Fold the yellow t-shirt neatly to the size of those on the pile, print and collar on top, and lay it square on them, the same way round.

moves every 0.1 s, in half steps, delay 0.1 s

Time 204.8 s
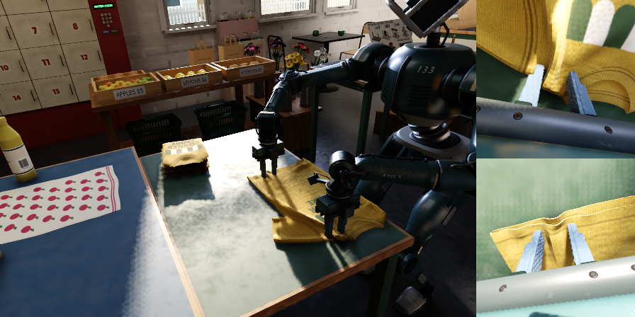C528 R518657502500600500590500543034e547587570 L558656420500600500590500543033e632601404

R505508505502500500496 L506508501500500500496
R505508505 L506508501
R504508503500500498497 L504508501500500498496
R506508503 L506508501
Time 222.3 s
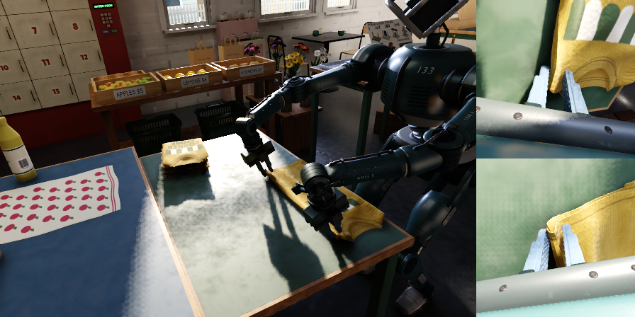C528 R517654503532593516584464540020e550589548 L558654418533593515584464540023e614592417

R494480497497500508504 L493480495497500508500
R494474497496500510500 L492476497496500510500
R494472497494500509503e494478525 L494472497494500509504
R495472495494496509500e496476524 L496470499494496509500
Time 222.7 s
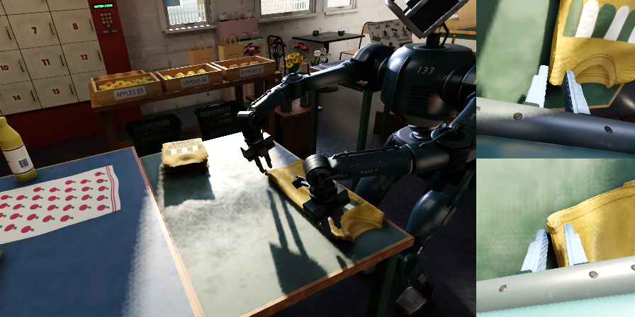C528 R516649502526596513586471541027e548586552 L557649417527595513586470541026e616590414

R495470493494492509504 L495468503494492511504
R500468490492484509500 L500468514492484509500
R505462485490476508503 L506462523492476509503e523480474
R512462478490472508500 L514460535492472509500
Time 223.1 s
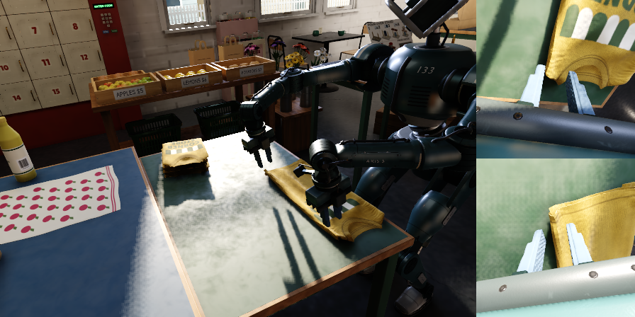C528 R515642500519598510584479551034e547582557 L556642419519598509584479551034e620587409

R517462474492472509504 L519462544493472507504
R519466471492472509500 L520466550493472507500
R520470469491472507500 L520470550491472507503
R519480471491472507500 L520480546493472507500
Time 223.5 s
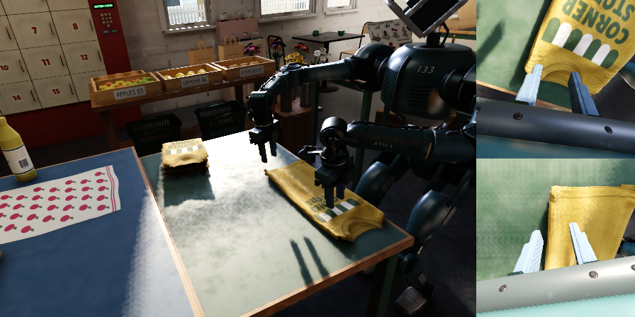C528 R519634494510599506572488569038e547577558 L560634429511599506572488568041e626584403

R517488471493470505505 L516488546495470505500
R517494473495470503500 L515494543495468503500
R517498474498470502500 L513496543498468502504
R517498474498470502500 L515498543500468500500
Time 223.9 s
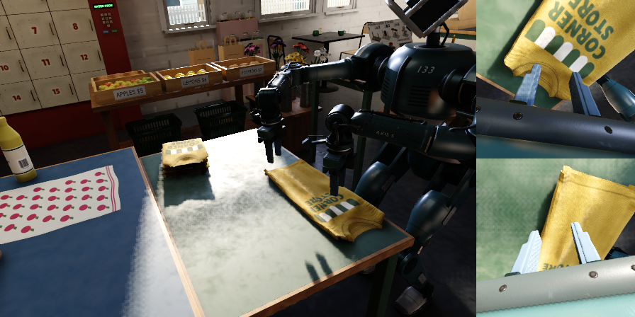C528 R523631488506600504555494584043e547576556 L564631439506600503555495584044e627583402

R517498473498468502504 L513498541500470500500
R517498474498468500500e503492480 L513498541498470500500e493496505
R515500474498470500500 L513498541498468500505
R515498474498470502500 L513498543500468502500
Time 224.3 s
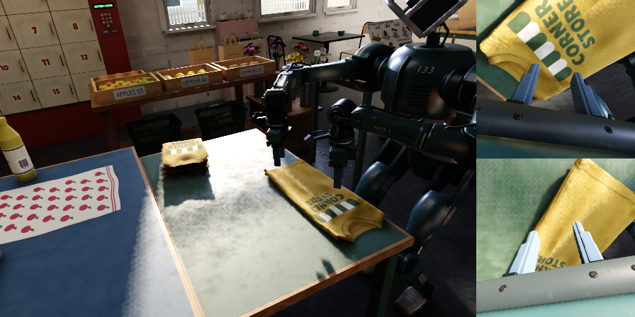C528 R527631482505600503533495594047e548576552 L567631448505600502534496594049e626584403

R517498473498468502504 L511500543500468502500
R517498473498468502500 L511500541498468500500
R515500472498468502500 L511498543498468500504
R515500472498468500500 L511498543500468502500
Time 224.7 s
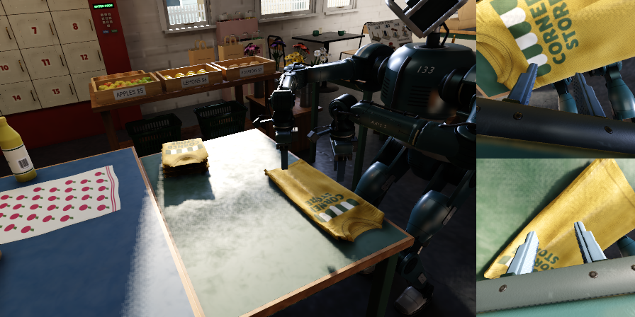C528 R530631476503600503509497600051e549575547 L570631457504600502510498599053e623584405

R517500473498468500505 L509500542500468502500
R517500473498470502500 L509500542498468500500
R515500470498470502500 L509500542498468500504
R515500470498468502500 L509500542498468502500
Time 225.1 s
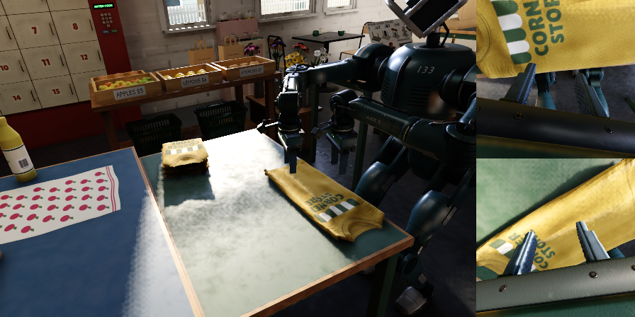C528 R533631470502600502488498599056e550576542 L572630465502600502488499599054e620585409

R515500472498470502503 L509500540500470502500
R514500476498474502500 L508500536500474500500
R512500478498476500500 L505500531500476500500e485494516
R507500483500482500500 L502500523500482500500
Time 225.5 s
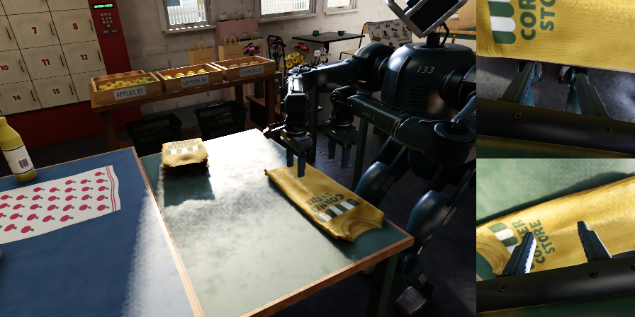C528 R537631464501600501464499593059e552576537 L574630475501600501464500593058e616586413

R506500487500488500500 L502498514500488500503
L501500506
hold
hold
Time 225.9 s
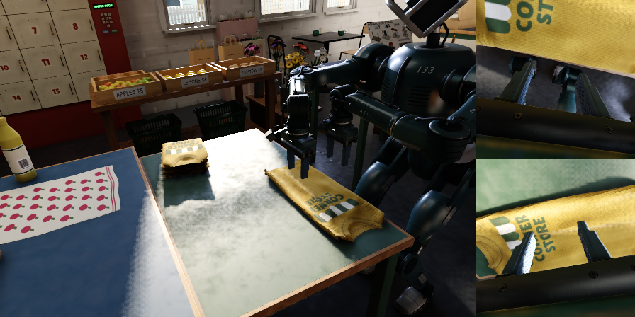C528 R538631461501600501457500590059e553576535 L574630478501600500457500590061e614585415

L500500500
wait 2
R500506500 L500506500
R500514500e500498502 L500514500
R500524500 L500526498
R498530498 L502532498
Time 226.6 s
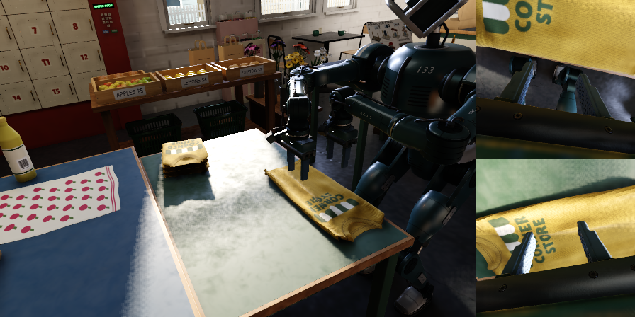C528 R538633462501600501457500590059e553576535 L574632478501600500457500590061e614586415

R498536498 L502534498
R500538500 L500536498
R498536500 L500536498
R498534498 L500534500
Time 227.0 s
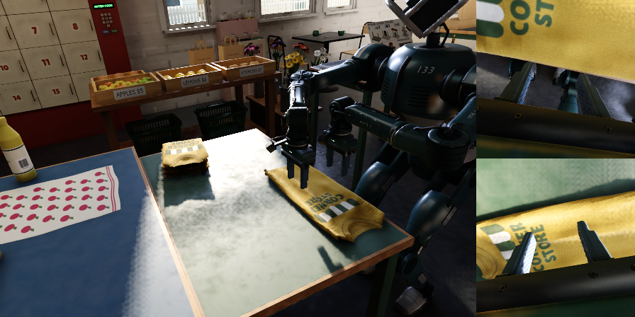C528 R538641461501600501457500590059e553580534 L575640478501600501457500590061e615590415

R498534498 L502536498
R498536498 L502536498
R500536498 L500534498
R500532498 L500534500
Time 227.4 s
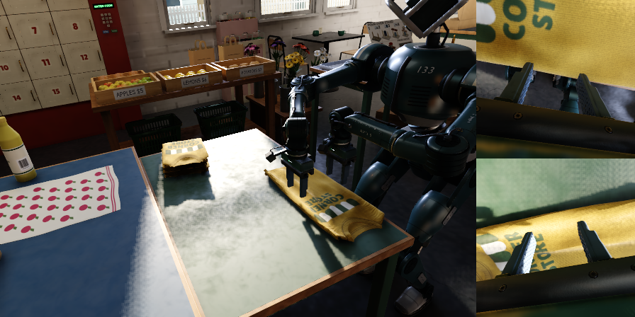C528 R537648461501600501457499590059e554584533 L575648477501600501457500590061e617594415

R500528500 L502528500
R498518500 L502518500
R500508500
L500502500498500500497
